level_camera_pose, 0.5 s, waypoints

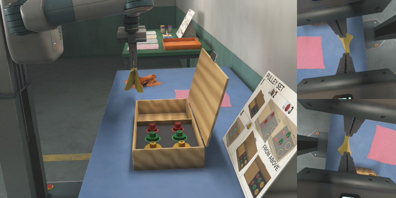R -84 376 1552, 0 99 14, 100 0 2, 2. L -88 374 1641, 1 99 -14, -100 1 -2, 3. Base. Camera 1379, -1 33 94, 100 4 0
R479594638500599514600500502002 L478594660501599486400501498003 B500500500

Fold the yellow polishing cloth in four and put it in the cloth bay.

R478587638499599514600500502000 L477587660501599486400500498000
